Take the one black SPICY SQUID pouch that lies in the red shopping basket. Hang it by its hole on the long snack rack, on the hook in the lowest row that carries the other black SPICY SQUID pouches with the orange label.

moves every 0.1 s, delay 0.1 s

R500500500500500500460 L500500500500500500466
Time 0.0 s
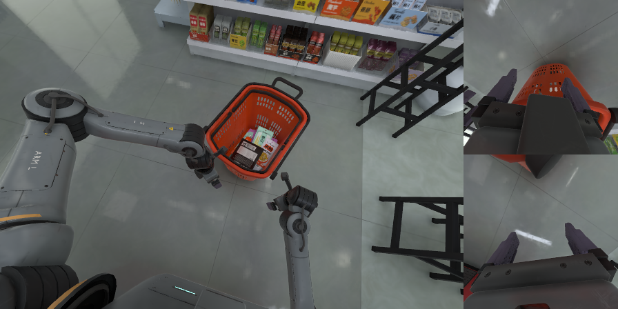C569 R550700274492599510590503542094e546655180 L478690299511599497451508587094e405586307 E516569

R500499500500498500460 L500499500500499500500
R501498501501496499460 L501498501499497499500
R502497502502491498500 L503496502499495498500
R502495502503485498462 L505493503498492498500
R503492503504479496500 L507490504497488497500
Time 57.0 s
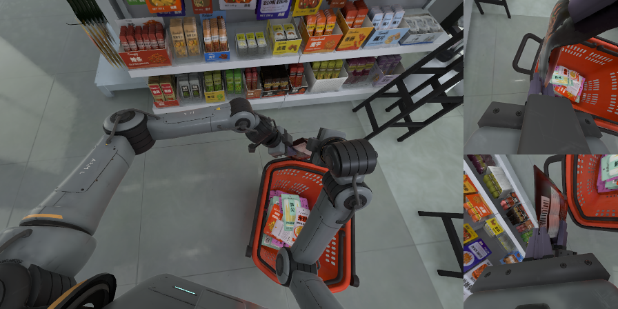C569 R565626310514582555479557421005e545646220 L559655313570571494491500400006e437598304 E516569

hold
L501499500
hold
hold
hold
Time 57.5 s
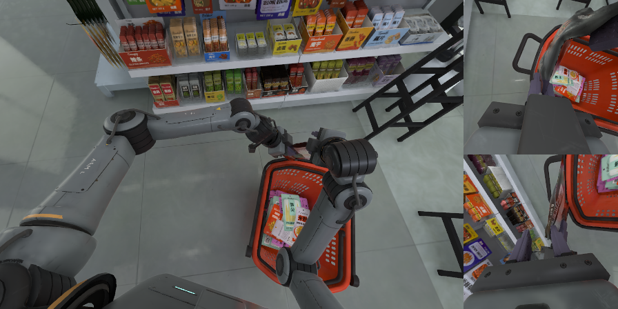C569 R565626310514582555479557421040e545646220 L559655313570571494491500400006e437598304 E516569

R503498499 L498498500499500500500
R506496497 L494498500
R510493494 L490497502501500499500
R515491491500501500500 L486496503502501499500
R521492489501503499500 L482493504504502498500
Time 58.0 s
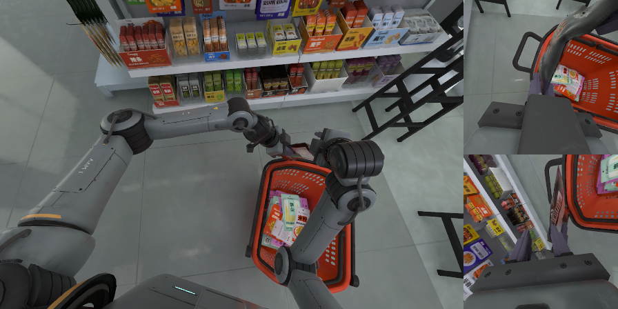C569 R568624308514582556479557421040e544646221 L556655313570571494491500400006e434598304 E516569

R527495488502504499500 L480491506507503497500
R531499486502505498500 L479489508509505496500e472493501
R533502484502507498500 L478488511512506496500e470492500
R533505485502508498500 L480485512514507494500e470493498
R532506486503508498500 L482484511515507494500
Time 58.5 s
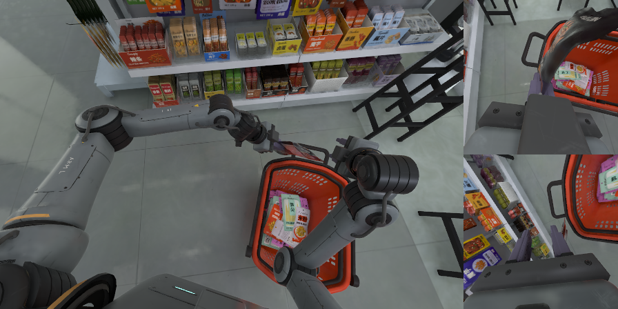C569 R582622301520580557473560425040e544647219 L546649317573568499484516402006e421595305 E516569

R530505487503507498500 L483483511516507494500
R526504488502506498500 L484484511517507494500
R519503492501504499500 L484484511517507495500
R511502495501503500500 L484484512517507496500
R505501498 L484483512517506496500
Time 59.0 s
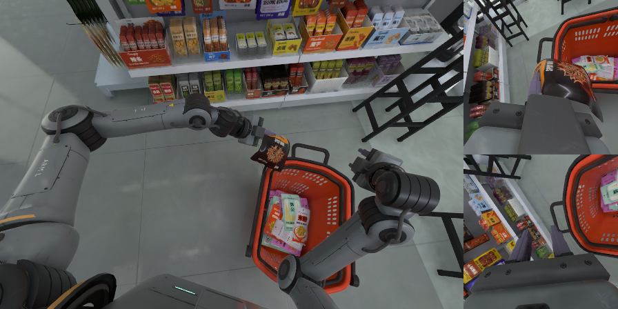C569 R597625295528577557466564431040e547648213 L536641323580559509475547415006e407592303 E516569

L483483511517506496500
L483484511518506496500
L483484512518505496500
L483484511517504497500e480492492
L484484511518504497500
